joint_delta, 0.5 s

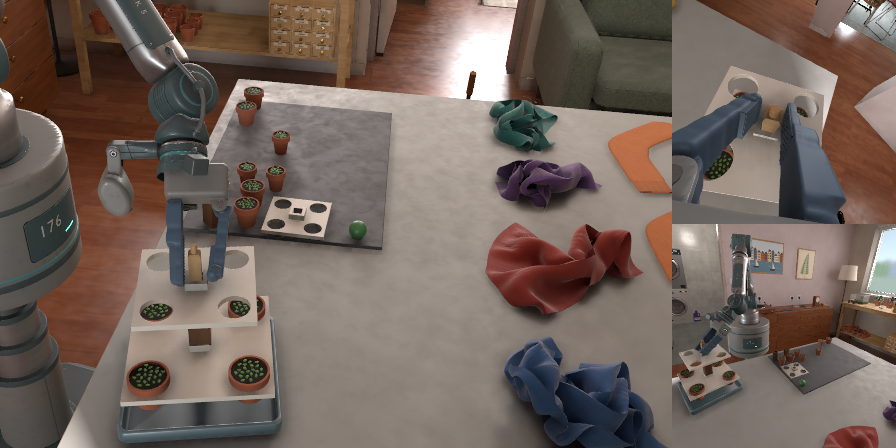R joints 14 28 113 -82 37 -58, 585 -286 1056, 29 -68 -67, -92 -40 1, 29. Torso joints 225. Base. Camera 960 -966 1679, -21 79 -57, 96 29 5

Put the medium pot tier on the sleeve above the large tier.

R500540510433495584488 B500500500
